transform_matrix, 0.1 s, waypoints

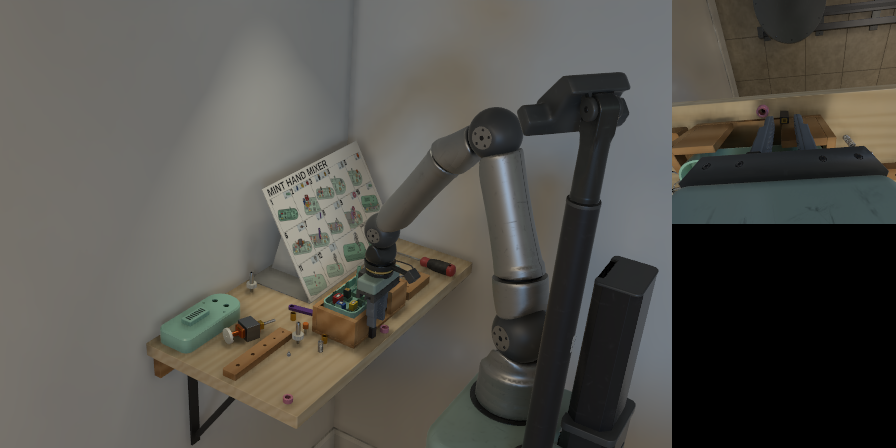R 400 -67 55, 0 0 -100, 0 100 0, 28. Base. Camera -376 1331 1080, 48 -75 -44, -83 -55 4
matrix: -1.000 0.004 0.000 0.400 0.004 1.000 -0.001 -0.067 0.000 -0.001 -1.000 0.055; gripper: 0.028
base: 0.000 0.000 0.000

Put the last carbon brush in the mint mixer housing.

matrix: -1.000 0.019 0.001 0.400 0.019 1.000 -0.003 -0.067 -0.001 -0.003 -1.000 0.045
base: 0.000 0.000 -0.001
